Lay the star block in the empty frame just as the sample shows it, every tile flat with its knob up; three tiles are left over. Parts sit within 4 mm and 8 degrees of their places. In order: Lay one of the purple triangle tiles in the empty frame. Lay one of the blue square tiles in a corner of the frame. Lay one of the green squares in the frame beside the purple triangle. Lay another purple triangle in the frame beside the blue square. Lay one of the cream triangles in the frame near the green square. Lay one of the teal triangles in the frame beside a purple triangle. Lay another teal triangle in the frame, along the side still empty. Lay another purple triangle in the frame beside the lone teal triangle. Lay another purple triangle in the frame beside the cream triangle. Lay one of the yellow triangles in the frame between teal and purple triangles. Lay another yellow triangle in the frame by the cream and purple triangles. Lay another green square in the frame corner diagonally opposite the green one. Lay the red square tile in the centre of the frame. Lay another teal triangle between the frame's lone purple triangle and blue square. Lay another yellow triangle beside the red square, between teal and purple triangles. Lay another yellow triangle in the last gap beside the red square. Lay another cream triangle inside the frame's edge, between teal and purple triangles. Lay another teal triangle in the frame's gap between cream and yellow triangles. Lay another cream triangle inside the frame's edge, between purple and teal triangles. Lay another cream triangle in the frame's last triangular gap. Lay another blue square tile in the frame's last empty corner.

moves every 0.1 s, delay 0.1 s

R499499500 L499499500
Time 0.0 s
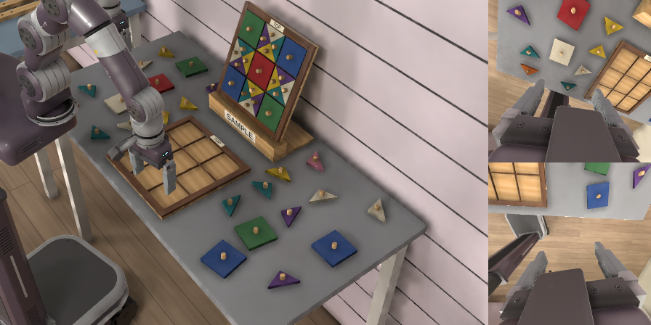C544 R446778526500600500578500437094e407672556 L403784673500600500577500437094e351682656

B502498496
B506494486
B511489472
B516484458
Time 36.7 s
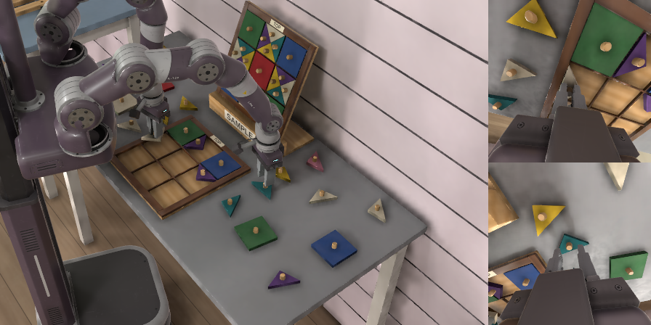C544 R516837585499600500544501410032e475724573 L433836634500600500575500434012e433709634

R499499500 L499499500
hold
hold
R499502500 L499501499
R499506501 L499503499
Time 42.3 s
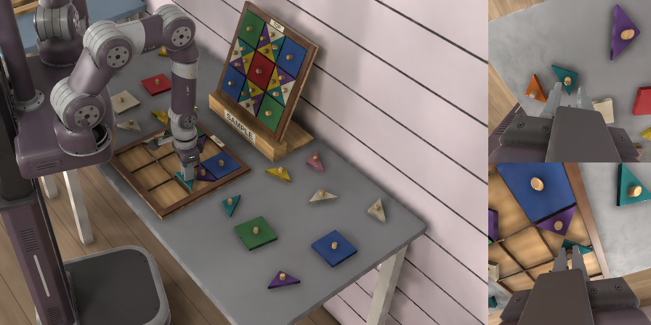C544 R459836587500600500542500409013e457709586 L369836702500600500598500522031e369709703

R500504498 L498500501
R500505498 L497503502
R500505499 L496505503
R499506499 L496506501
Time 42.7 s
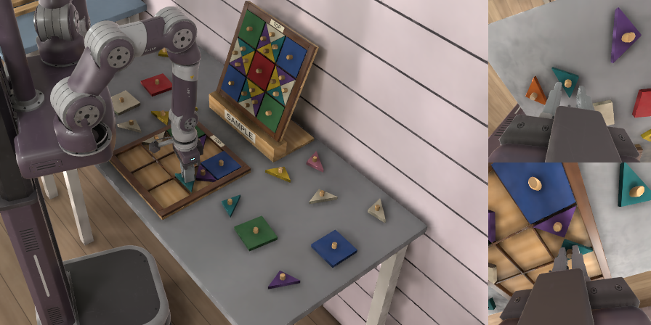C544 R459838587500600500542500409013e458711586 L369837703500600500598500522031e369710703

R499506499 L498507500
R500505499 L499508500
R500503499 L500508499
L500507499
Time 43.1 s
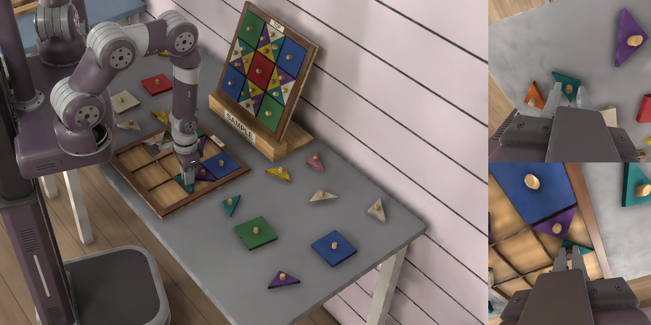C544 R459841587500600500542500409013e459713587 L368841704500600500598500522031e368713705

L500505498
L500502499
L500500499
hold
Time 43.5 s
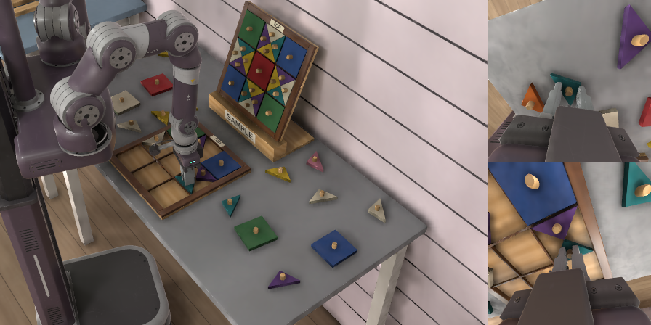C544 R459841587500600500542500409013e459714587 L368843703500600500598500522031e368716706

hold
L499499499
hold
R499501499500500500519 L500499499500500500468
L500499499
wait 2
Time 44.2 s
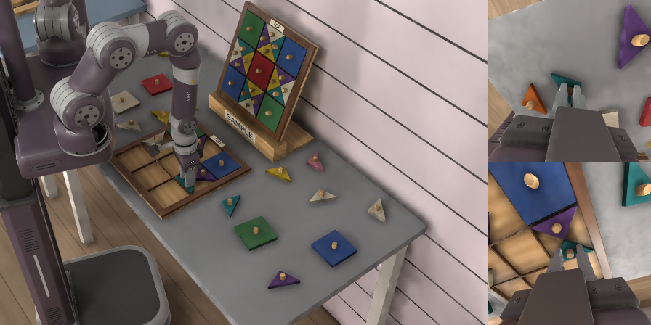C544 R459841587500600500542500409032e459714587 L368843703500600500598500522012e368716706

R500495499 L500495499
R500488499 L500487499
R502481496 L502478498500501500500
R505475492500501500500 L508472497500503500500
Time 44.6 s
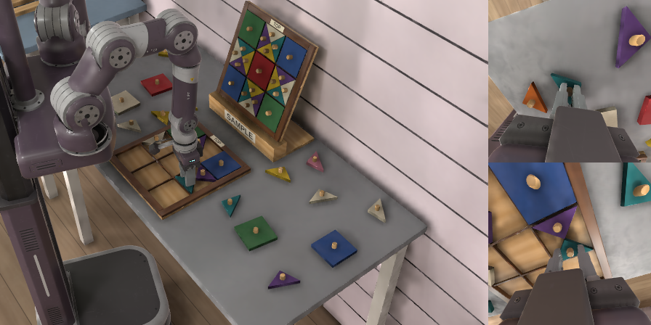C544 R459839587500600500542500409032e458712586 L368841704500600500598500522012e368713705

R509478486500502500500 L518474494500507499500
R515487478500503500500 L529483490500513499500
R521494472500504500500 L536491485500516500500
R523498470500504500500 L539496481500517500500
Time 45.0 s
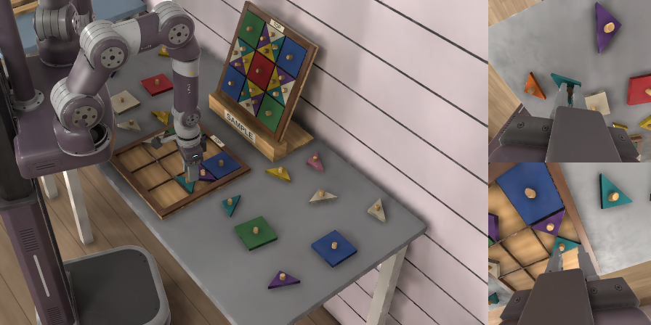C544 R463831582500600500539500408032e458704579 L376831702500600500599500511012e376703700

R523499469500504500500 L538499476499519499500
R524499468500504500500 L536499472499519499500
R524499468500504500500 L532499468500519499500
R524499468500504500500 L529500466500519499500
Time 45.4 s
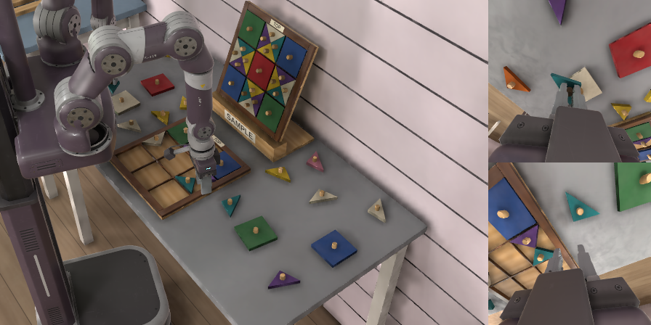C544 R472830571500600500534500406032e465703567 L391830694499600500599501487012e394703694

R525499468500504500500 L528500464499519499500
R524499468500504500500 L526499462499519499500
R523499468500504500500 L522499461499518499500
R523499468499504499500 L520500460499518499500
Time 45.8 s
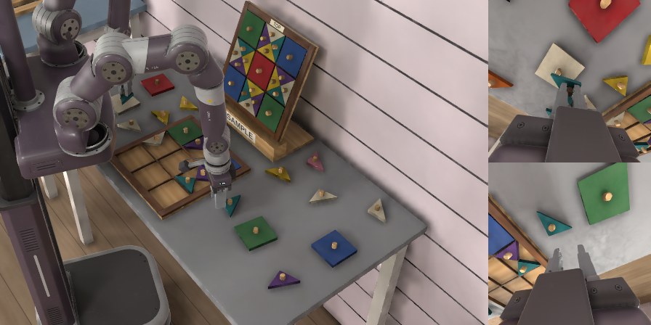C544 R484830556500600500528500404032e468705555 L406830677499600501590501457012e411703682

R523499468499504499500 L519500459499519499500
R523499468499505500500 L517500458499519499500
R523499469500504500500 L515500458499519499500
R523499469500504499500 L514499457499519500500
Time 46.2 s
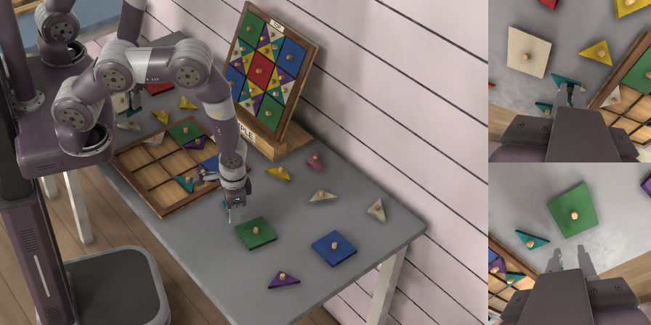C544 R494830542500600500522500402032e470707545 L415830659500600501576501435012e424704662

R523499469499504499500 L513499457498519500500
R523499470499504500500 L512500457498519500500
R522499470499504500500 L512501457499519500500
R522499470499504499500 L511500457499518500500
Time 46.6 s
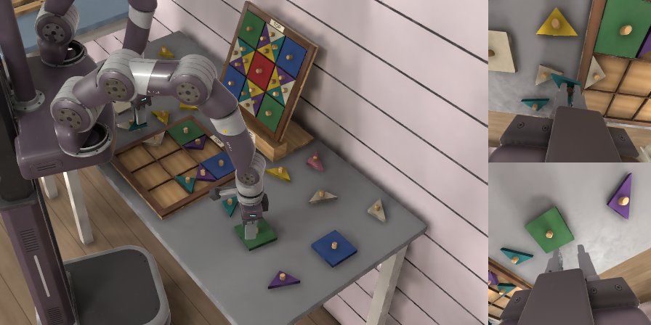C544 R504830529499600500516501401032e472711536 L421830640500600501554501416012e429703639

R522498470499504499500 L510500456498518500500
R522498471500504499500 L509500456498519500500
R522499471500505499500 L508500456499519500500
R522500471499504500500 L507501457499518500500
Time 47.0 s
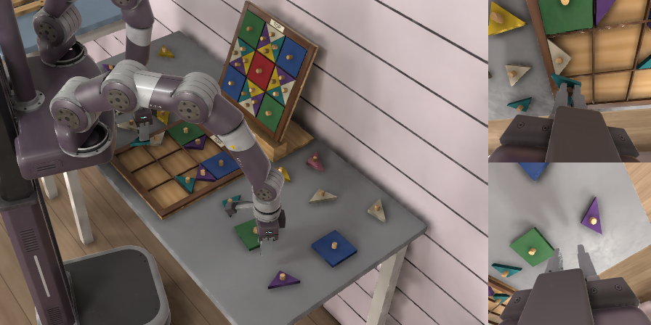C544 R515830516500600500510500400032e474718529 L426830621500600501529501404012e426703620

R519503474499503500500 L506504462499516500500
R515509480499503499500 L505510470499513500500
R509512488 L503514480499509499500
R504511495500501499500 L501513491499505499500
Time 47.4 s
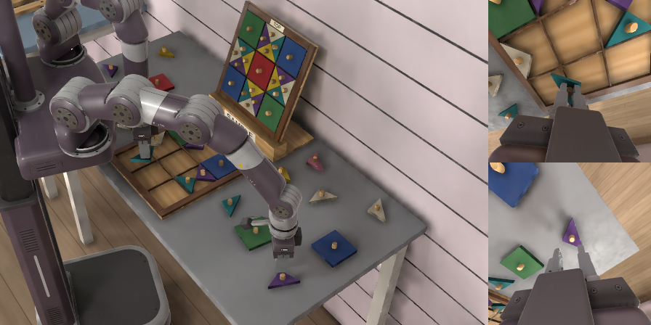C544 R524833504499600500504500400032e475728523 L429832604499600501506501400012e423705608

R501507499 L500509498
hold
L498500500500500500500
hold
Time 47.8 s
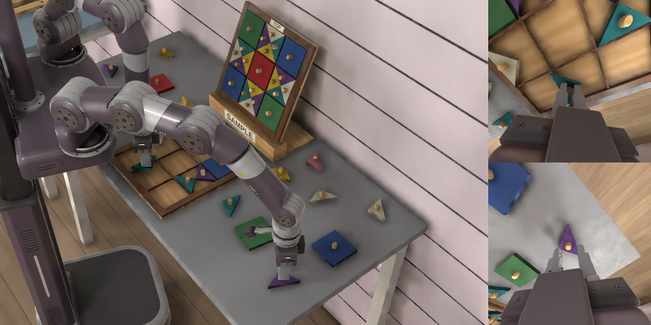C544 R525836503500600500503500400032e476733522 L430836601500600500502500400012e424709605

hold
hold
hold
R498498502
hold
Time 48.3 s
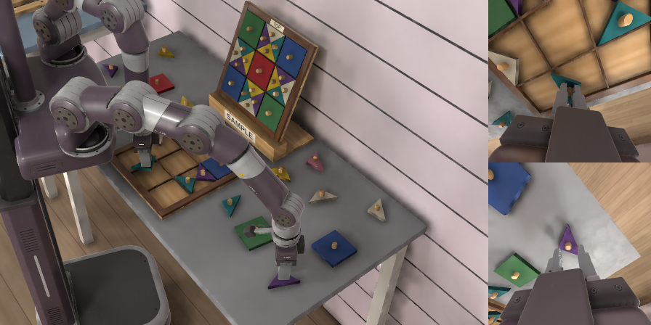C544 R525836503500600500503500400032e476733523 L429836601500600500502500400012e424709605

hold
hold
R499502502 L499501500
R499506503 L499503499
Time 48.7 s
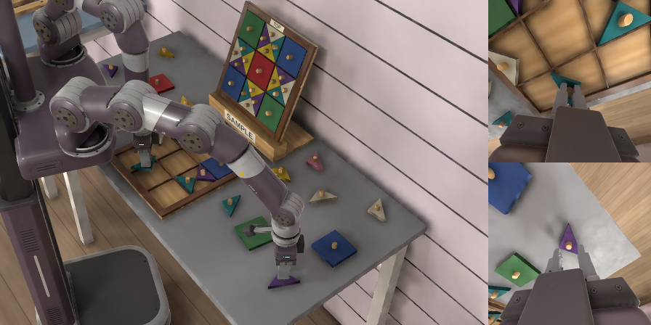C544 R525836503500600500503500400032e476733523 L429836601500600500502500400012e424709605

R499509502 L499505499
R500510501 L499506500
R499510501 L499506500
R499508501 L499506501
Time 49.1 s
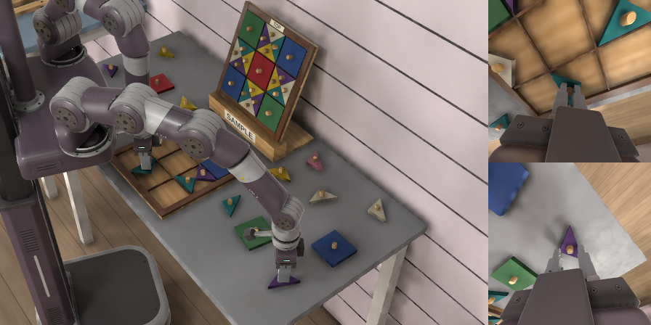C544 R525841504500600500503500400032e476737523 L429839601500600500502500400012e424711604

R498506501 L499505501
R499503501 L499503501
hold
hold
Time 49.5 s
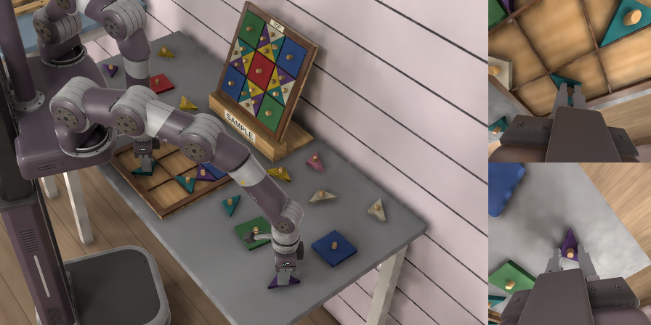C544 R525844504500600500503500400032e476740523 L430841601500600500502500400012e425714604

hold
R498499500500500500468 L498500501500500500519
hold
L499500500
hold
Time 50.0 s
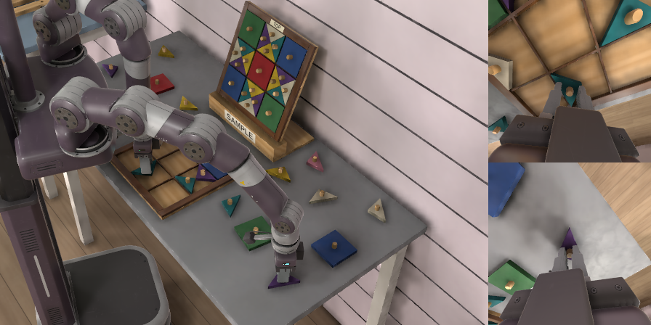C544 R525844504500600500503500400013e476740523 L429841601500600500502500400031e425714604

R499494501 L499495500
R499486501 L499488501
R496477503 L498481505
R491471508500499500500 L497476511500498500500
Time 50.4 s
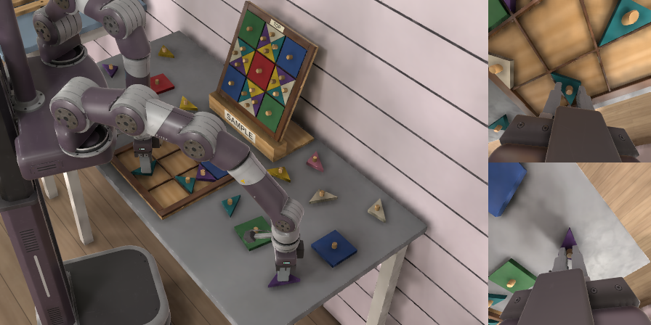C544 R525841504500600500503500400013e476737523 L430839601500600500502500400031e424712604

R484472515500498500500e498481503 L495478522500497500500e504478515
R475480524500497501500 L492486536500495500500
R469489531500496500500 L490494546500494500500
R466495534500495501500 L489498552500493500500
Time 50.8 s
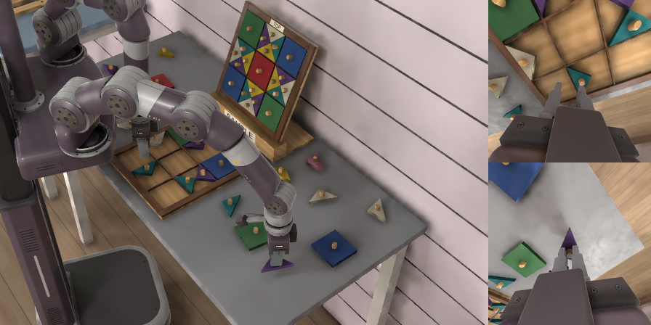C544 R519831510501600500506500400013e472724527 L428830610500600500506500400031e425703612

R465498535500495501500 L488499553501493500500
R464499535500495501500 L486499552501492500500
R463500535501495501500 L485499552501492499500
R463500535501495500500 L485500552501493499500
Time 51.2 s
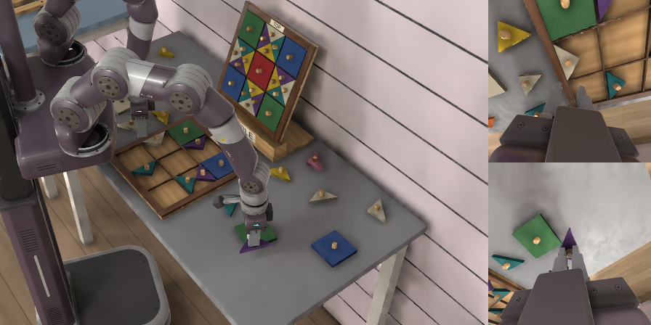C544 R504830524500600499513499401013e468713534 L423830633499600499517499401031e430703632

R463500535500495500500 L485500552501493500500
R464499535500495501500 L484500551502492500500
R464499535501495501500 L483500552502492500500
R464500535501495500500 L482500552501493500500
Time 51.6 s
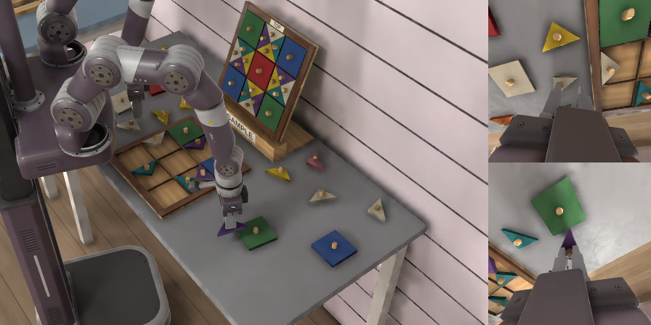C544 R489830539500600499520499402013e464707543 L417830655500600499528499404031e427704660

R464500535501495500500 L482500551501493500500
R463500535501495501500 L481500551502492501500
R464500535500495501500 L481500551502492501500
R465500535500495500500 L480500550501493500500
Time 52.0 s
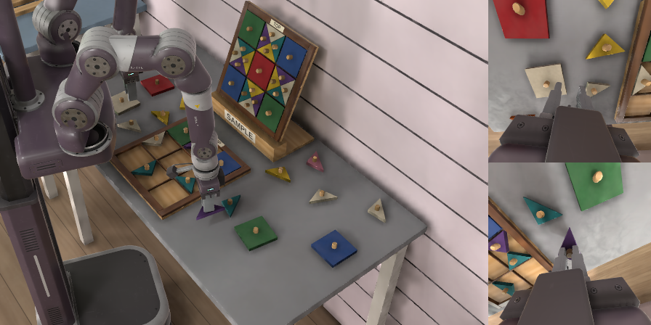C544 R473830554500600500528500404013e461704553 L408830678500600499538499407031e413703683

R465500534500495500500 L480500550501493500500
R465499534500495501500 L479499550501492501500
R464499535501495501500 L478499549501492501500
R464500535501495500500 L478500549501493500500
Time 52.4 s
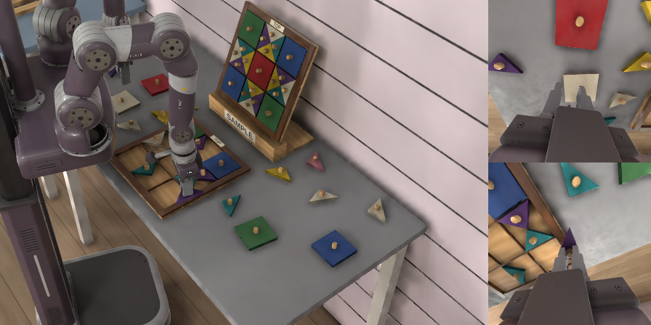C544 R458830568500600499535499406013e455703568 L399830700500600499548499412031e397703696

R465500534501495500500 L478500548501493500500
R465500533501495501500 L477500548501493500500
R469504530502496501500 L477504543501493500500
R474510524502497501500 L481510534501494500500
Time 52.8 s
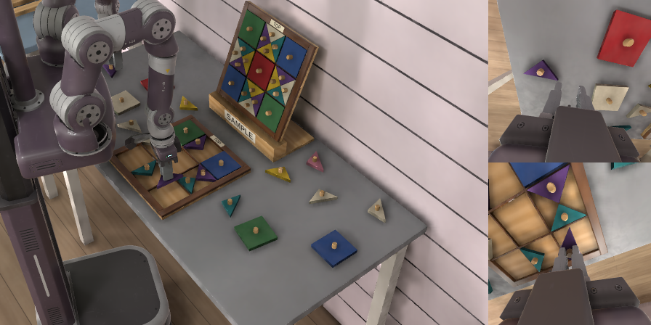C544 R443830583501600498541498409013e444703585 L389830720500600499556499417031e385705704

R483513515501498501500 L487512522
R493512506 L494511510
R498509501 L498508503501499501500
R500504499
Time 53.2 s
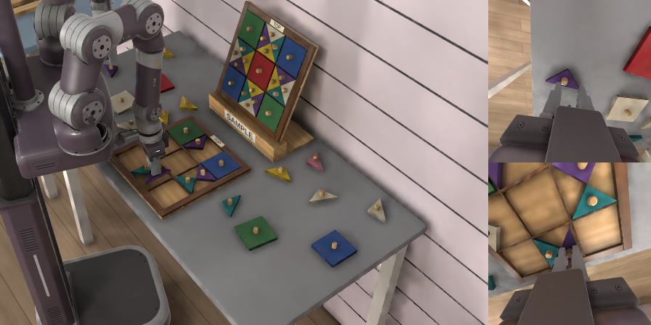C544 R435835590500600499544499410013e438708594 L383835731500600499561499421031e380711709

hold
hold
Re517502519
hold
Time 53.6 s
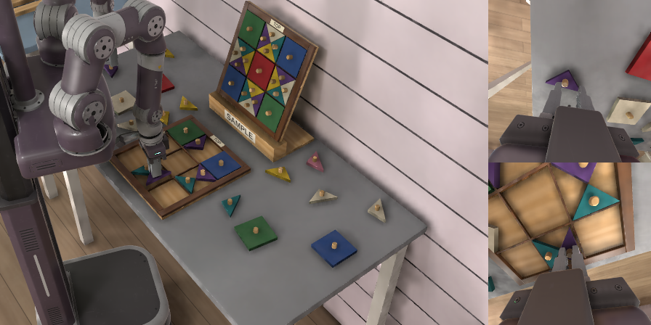C544 R435836590500600500544500410013e438709594 L383836731500600500561500421031e381712709

hold
R500500498 L500499498
R501500498
hold
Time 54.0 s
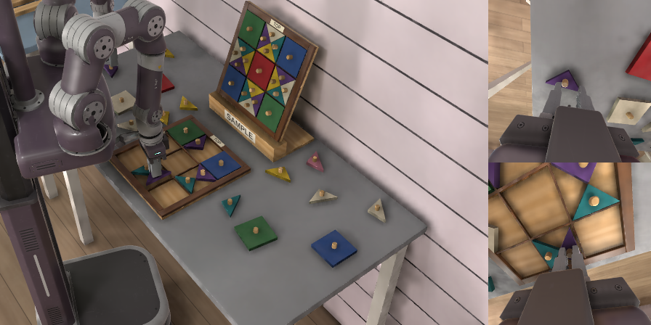C544 R435836590500600499544500410013e439709594 L383836731500600500561500421031e381712709

hold
hold
R499501498 L499499500
R499503497 L498499502
R500505497 L497502504
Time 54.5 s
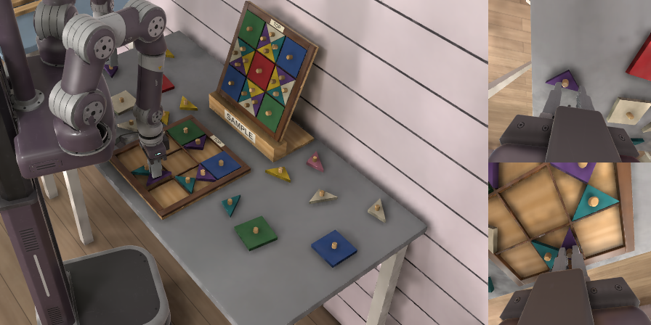C544 R435837590500600499544500410013e439709594 L383836731500600500561500421031e381712709

R500506498 L496505504
R499507499 L497506503
R500507500 L499506502
R500505499 L499507500
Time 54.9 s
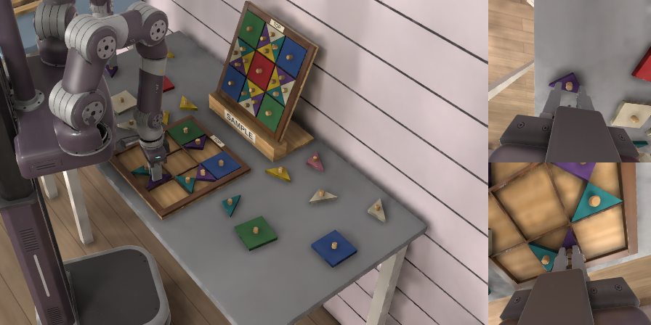C544 R435840590500600499544499410013e440712595 L382839733500600500561500421031e380715710

R500503498501499500500 L499508499
L500507499
R499501499500500500500 L500506498
hold
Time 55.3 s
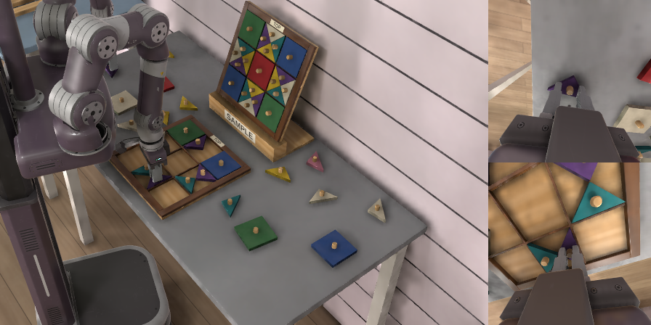C544 R435841590500600500545500411013e441714595 L382842733500600500561500421031e380718711

hold
hold
R500499499
hold
